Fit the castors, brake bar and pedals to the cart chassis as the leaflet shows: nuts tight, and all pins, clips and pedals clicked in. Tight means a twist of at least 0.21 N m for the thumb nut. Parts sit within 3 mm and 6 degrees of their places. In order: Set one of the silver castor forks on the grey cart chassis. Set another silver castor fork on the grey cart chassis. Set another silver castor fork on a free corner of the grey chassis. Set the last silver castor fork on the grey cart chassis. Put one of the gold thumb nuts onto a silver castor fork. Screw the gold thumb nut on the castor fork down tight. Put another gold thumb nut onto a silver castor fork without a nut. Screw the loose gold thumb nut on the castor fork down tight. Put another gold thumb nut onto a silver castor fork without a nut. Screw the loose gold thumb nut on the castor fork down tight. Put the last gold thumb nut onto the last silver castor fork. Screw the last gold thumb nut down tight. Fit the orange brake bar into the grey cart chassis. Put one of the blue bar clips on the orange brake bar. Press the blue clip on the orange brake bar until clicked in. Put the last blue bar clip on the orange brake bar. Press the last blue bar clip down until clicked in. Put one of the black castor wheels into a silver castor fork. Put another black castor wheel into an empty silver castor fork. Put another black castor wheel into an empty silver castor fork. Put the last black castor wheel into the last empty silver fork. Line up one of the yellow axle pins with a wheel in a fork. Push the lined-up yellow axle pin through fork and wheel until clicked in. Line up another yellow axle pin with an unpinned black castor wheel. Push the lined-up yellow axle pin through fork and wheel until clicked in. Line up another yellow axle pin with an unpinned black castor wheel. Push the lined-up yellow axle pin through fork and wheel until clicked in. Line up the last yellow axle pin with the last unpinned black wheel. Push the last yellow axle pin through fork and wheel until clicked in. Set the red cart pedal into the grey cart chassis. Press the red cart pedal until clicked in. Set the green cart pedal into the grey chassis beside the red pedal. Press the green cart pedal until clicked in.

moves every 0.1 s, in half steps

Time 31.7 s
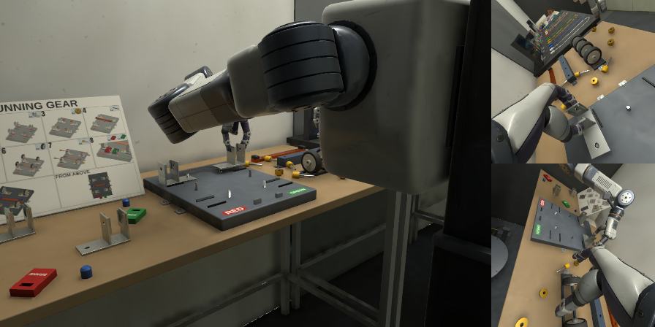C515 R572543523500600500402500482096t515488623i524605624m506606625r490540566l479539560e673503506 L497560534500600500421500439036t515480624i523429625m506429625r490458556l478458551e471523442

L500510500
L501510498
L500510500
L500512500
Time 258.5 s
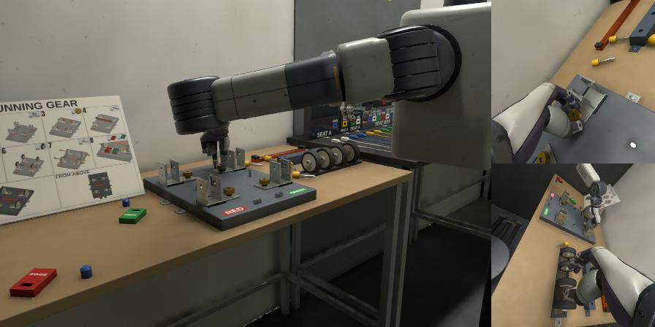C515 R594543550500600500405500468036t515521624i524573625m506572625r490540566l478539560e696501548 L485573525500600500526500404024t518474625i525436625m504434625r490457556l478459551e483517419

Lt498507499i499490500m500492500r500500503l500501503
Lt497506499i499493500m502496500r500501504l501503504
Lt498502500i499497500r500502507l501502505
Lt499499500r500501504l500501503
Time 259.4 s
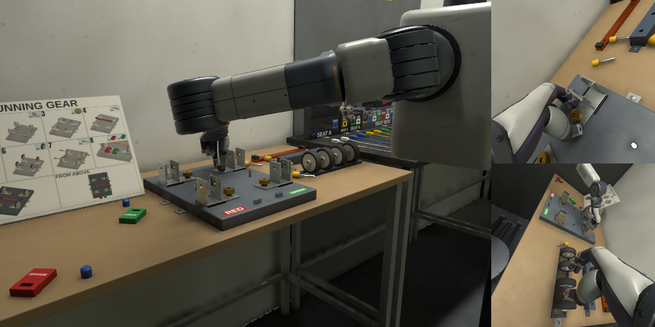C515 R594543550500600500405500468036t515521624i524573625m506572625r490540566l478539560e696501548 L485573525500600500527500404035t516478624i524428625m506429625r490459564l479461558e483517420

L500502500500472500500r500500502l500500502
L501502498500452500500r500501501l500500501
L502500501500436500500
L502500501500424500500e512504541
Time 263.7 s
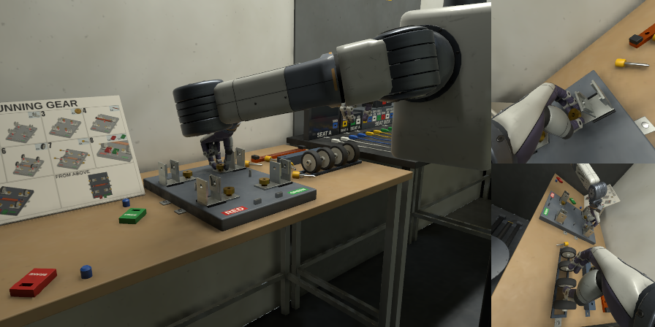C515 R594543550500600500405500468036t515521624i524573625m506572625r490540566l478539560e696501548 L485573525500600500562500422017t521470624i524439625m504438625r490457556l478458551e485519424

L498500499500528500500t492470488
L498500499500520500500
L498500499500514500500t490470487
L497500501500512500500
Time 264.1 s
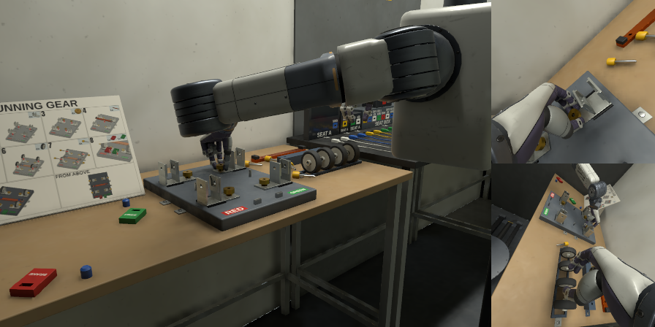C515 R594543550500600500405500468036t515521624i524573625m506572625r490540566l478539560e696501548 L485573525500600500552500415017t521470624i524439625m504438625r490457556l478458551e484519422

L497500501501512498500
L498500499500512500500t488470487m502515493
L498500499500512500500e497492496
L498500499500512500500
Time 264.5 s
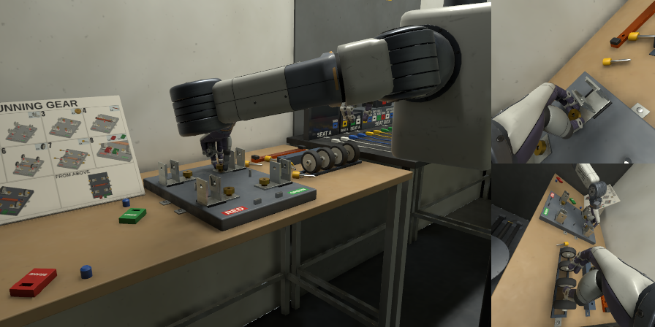C515 R594543550500600500405500468036t515521624i524573625m506572625r490540566l478539560e696501548 L485573526500600500546500411017t521470624i524439625m506438625r490457556l478458551e484518421

L498500499500512500500t487470486m500515493
L496500498500512500500
L488500496500510500500i499508497m498517492
L488500496500510500500
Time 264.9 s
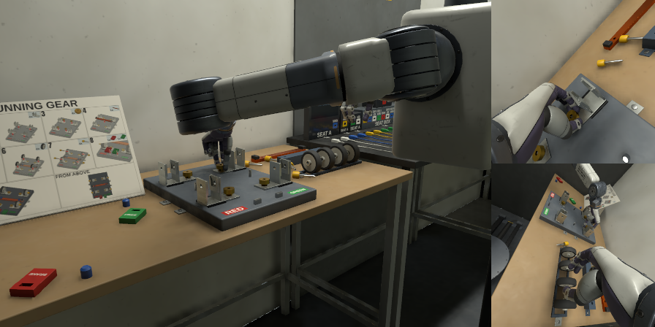C515 R594543550500600500405500468036t515521624i524573625m506572625r490540566l478539560e696501548 L487573526501600500539500408014t517469623i523444624m506436626r490457556l478458551e484518421

L488500496500516500500
L487500495499524502500t490472487m500519491
L486500497499522502500
hold
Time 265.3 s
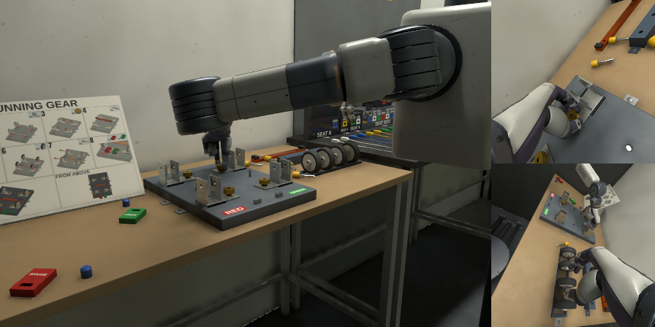C515 R594543550500600500405500468036t515521624i524573625m506572625r490540566l478539560e696501548 L486573526500600500527500404015t517470623i524444624m506436626r490457556l478458551e484518420

L488500498500504500500
hold
hold
L497502501500500500500
hold
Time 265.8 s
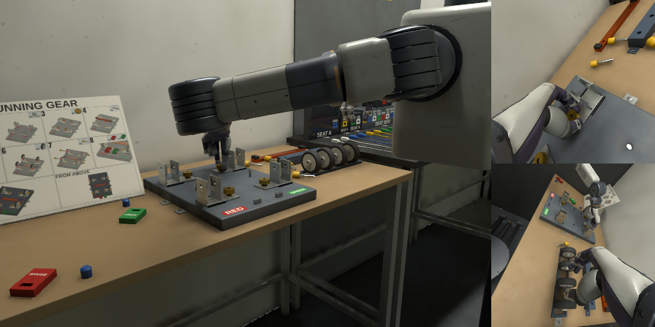C515 R594543550500600500405500468036t515521624i524573625m506572625r490540566l478539560e696501548 L486573526501600500527500404015t516470623i524444624m506436626r490457556l478458551e484518420

Lt490471487i498506497
hold
L499500502500500500500
L497500501
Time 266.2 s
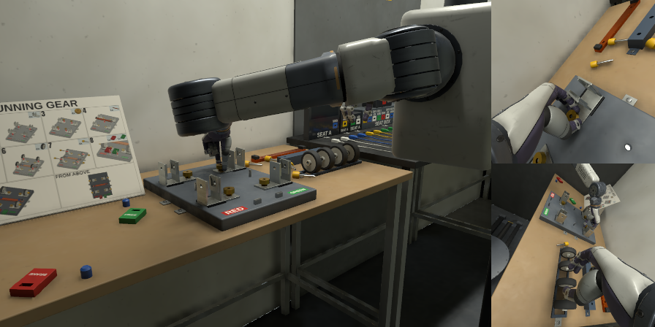C515 R594543550500600500405500468036t515521624i524573625m506572625r490540566l478539560e696501548 L487573526502600501527500404015t514469623i523445623m507435626r490457556l478458551e484518419

hold
hold
Lt496476491i500503499m499517492
L491500500498502504500t497490497i500501500m499508498
L485498499497504505500t500501500i500499500m500499500
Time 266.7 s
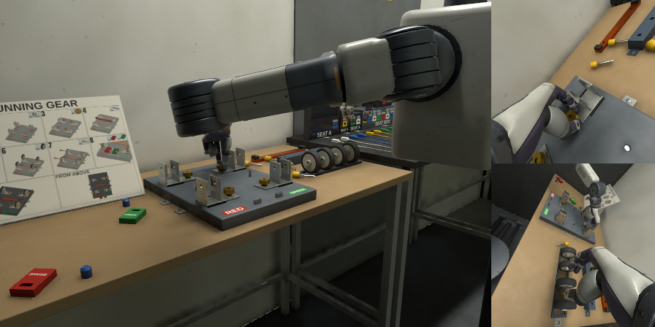C515 R594543550500600500405500468036t515521624i524573625m506572625r490540566l478539560e696501548 L487573526502600501527501404015t515470623i523445624m508435626r490457556l478458551e484518419

Lt499503500i500497500m499497500
Lt498504500i500495500m500495500
L489500499t498510500i500486501m499490499r500502504l500501503
Lt499509500i500484501m499492499r500501503
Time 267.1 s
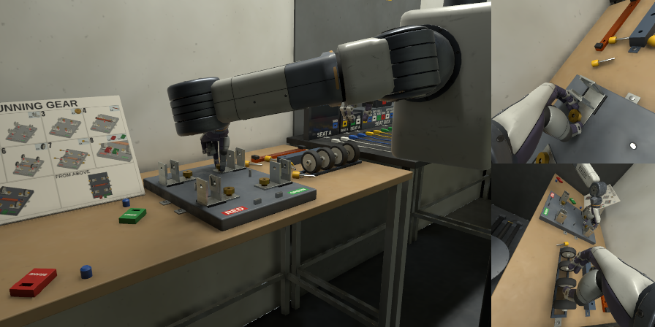C515 R594543550500600500405500468036t515521624i524573625m506572625r490540566l478539560e696501548 L485573525501600500526500404033t514478624i523434625m507427626r490458558l478459552e483518419

Lt500508500i500484500m499496499r500502507l501502506
Lt501502500i501494500
Lt501499500i501500500r500500504l500500503
Lr500500502l500500502
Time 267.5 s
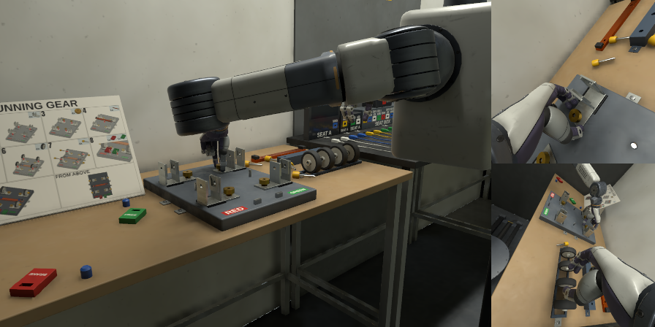C515 R594543550500600500405500468036t515521624i524573625m506572625r490540566l478539560e696501548 L485573526500600500526500404042t515482624i524425625m506425625r490459563l478460557e483518419

Lr500500502l500500502
hold
hold
Lr500501501
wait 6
L504492500500494500500
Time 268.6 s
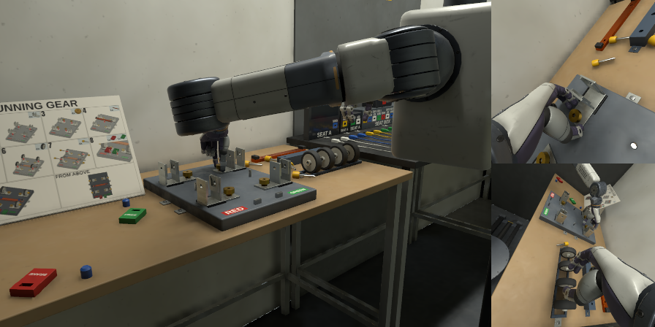C515 R594543550500600500405500468036t515521624i524573625m506572625r490540566l478539560e696501548 L485573526501600500526500404041t515481624i524425625m506425625r490460566l478461559e483518420

L509482500500488500500
L508474502500478500500
L503476499500466500500
L498484499500456500500
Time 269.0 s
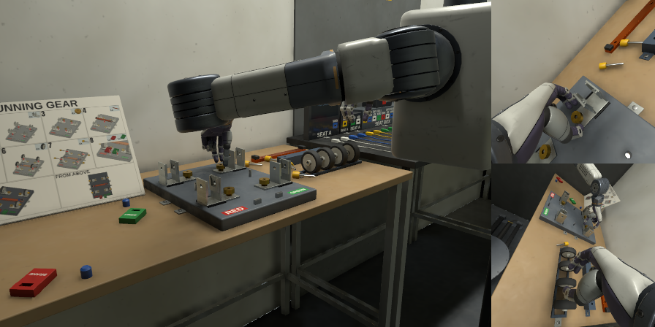C515 R594543550500600500405500468036t515521624i524573625m506572625r490540566l478539560e696501548 L486569525501600500543500410041t515481624i524425625m506425625r490460566l478461559e483516420

L498492499500448500500
L497498501497444501500e508496532
L497500501497440501500
L497500501499440502500
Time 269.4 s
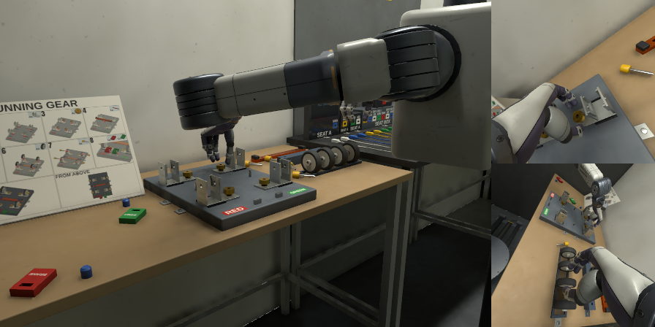C515 R594543550500600500405500468036t515521624i524573625m506572625r490540566l478539560e696501548 L485568525500600500574500432041t515481624i524425625m506425625r490460566l478461559e485516426

L498502499500444500500
L496508498500448500500
L496516500500454500500
L500522500500466500500
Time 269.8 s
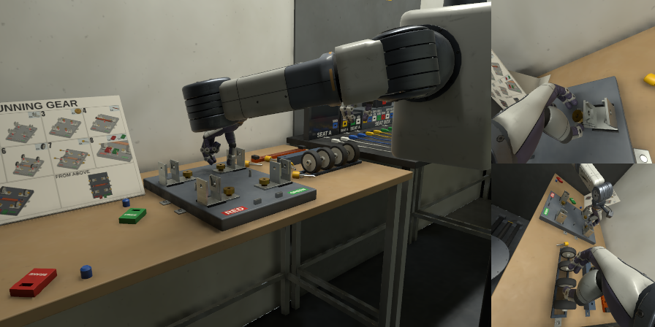C515 R594543550500600500405500468036t515521624i524573625m506572625r490540566l478539560e696501548 L485570525500600500592500460041t515481624i524425625m506425625r490460566l478461559e488518433

L500522500500478500500e509504521
L500516500e505502512
L499510502500496500500
L500506500498498499500
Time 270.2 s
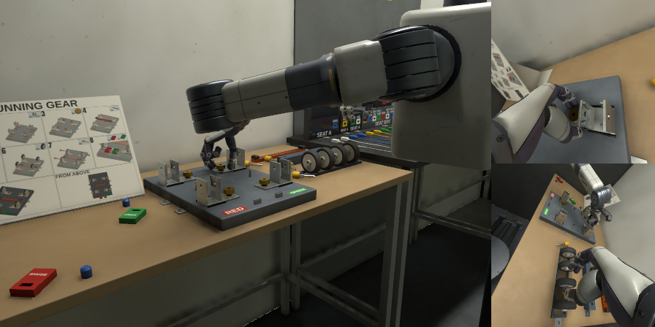C515 R594543550500600500405500468036t515521624i524573625m506572625r490540566l478539560e696501548 L485573525501600500594500467041t515481624i524425625m506425625r490460566l478461559e489520435

hold
hold
Lt500498500i500502500m500503500
Lt500496500i500504500m500505500
hold
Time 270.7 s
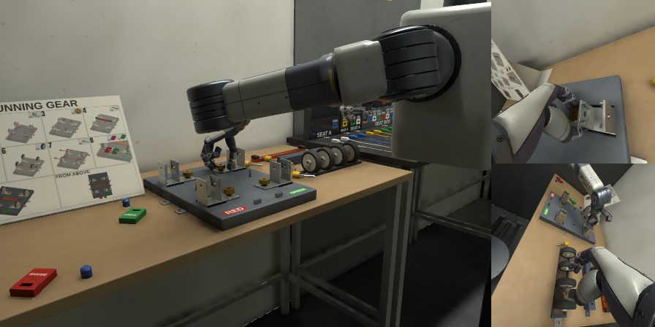C515 R594543550500600500405500468036t515521624i524573625m506572625r490540566l478539560e696501548 L485573525501600500595499468037t515480624i524427625m506428625r490460566l478461559e490520436

Lt500497500i500504500m500505500
Lt500497500i500503500m500504500
Li500503500m500504500
Lt500497500i500503500m500505500
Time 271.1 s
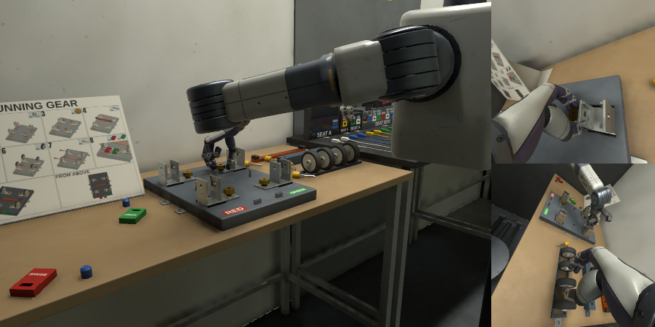C515 R594543550500600500405500468036t515521624i524573625m506572625r490540566l478539560e696501548 L485573525501600500595499468029t515476624i524432625m506433625r490460566l478461559e489520436

Lt500497500i500503500
Lt500497500i500503500m500502500
Lt500497501i500503501m500499500
Lt500501501i500503501
Lt500502500i500504500
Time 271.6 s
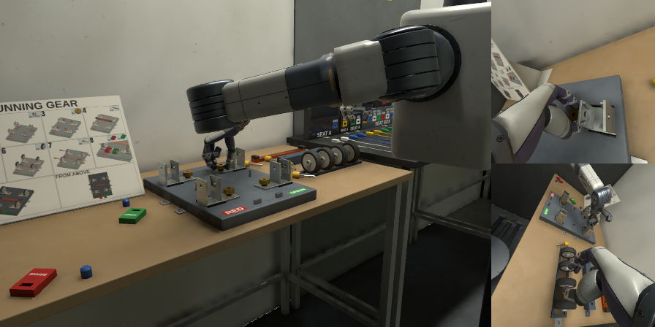C515 R594543550500600500405500468036t515521624i524573625m506572625r490540566l478539560e696501548 L485573525501600500595499468024t515474625i524435626m506434626r490460566l478461559e489520436

L500500500t500498500i500502500m500501500
Lt501488497i499505498m500505498r500500499
Lt502479495i498509497m500509497r500500497l501500497
Lt502482495
Lt502480494i498510497m500509497r500500497
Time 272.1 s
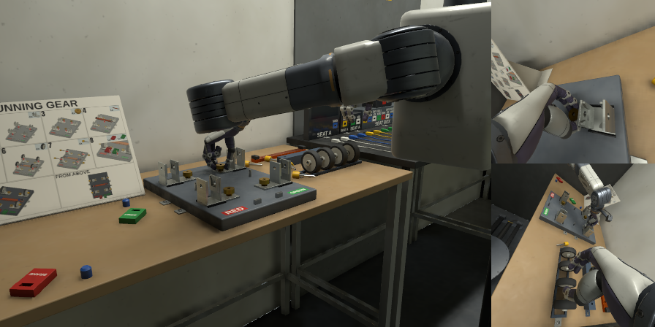C515 R594543550500600500405500468036t515521624i524573625m506572625r490540566l478539560e696501548 L485573525501600500595499468020t515471624i524437625m506436625r490460563l479461556e489520436

Lt503477492i498512496m499511495r500500497l501500498
Ll500500498
Lr500500497l500500498
Lt503474490i498514495m500512495r500500497l500500498
Lt504471488i498515494m500514494l500499498
Lt504468487i497517494m500515494r500499498l500499498
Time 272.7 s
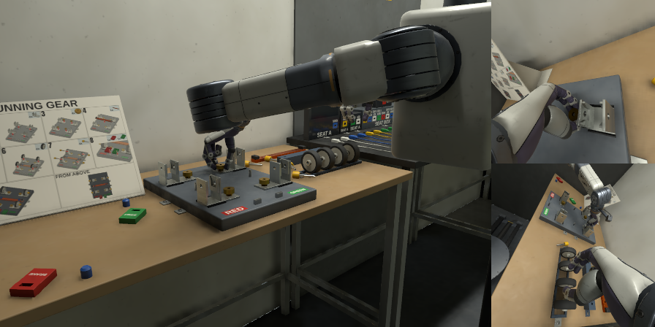C515 R594543550500600500405500468036t515521624i524573625m506572625r490540566l478539560e696501548 L485573525501600500595499467019t515471624i524438625m506436625r490460558l478460552e489520436

Li497516494l500499498
Lm499515493r500499499
Lr500499499l500499499
hold
L500500500502510501500
L500498500502522501500t504468486r499499499
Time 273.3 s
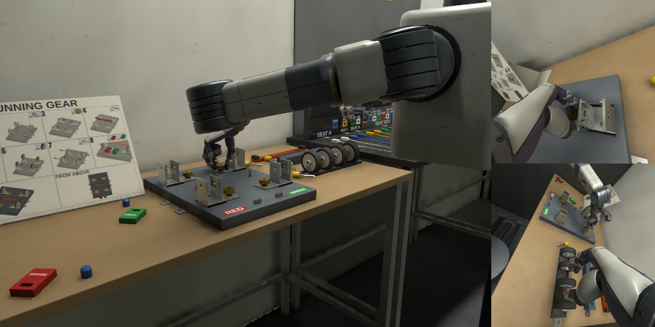C515 R594543550500600500405500468036t515521624i524573625m506572625r490540566l478539560e696501548 L485573525500600500593500464019t515471624i525438625m505437625r490459557l478458551e489520435

L498498499500530500500
L498498499500532500500
L499498502500532500500
L499500502500532500500
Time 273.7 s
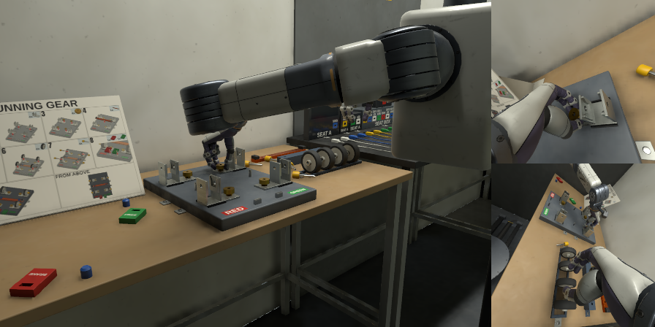C515 R594543550500600500405500468036t515521624i524573625m506572625r490540566l478539560e696501548 L485573525500600500584499445018t519471624i524438625m505438624r490458556l478458551e487520430

L499498502500532500500
L501498503500534500500t498468487i497517494m501512495r500499499e490490476
L501498503502534501500
L501498503502534501500t495468486
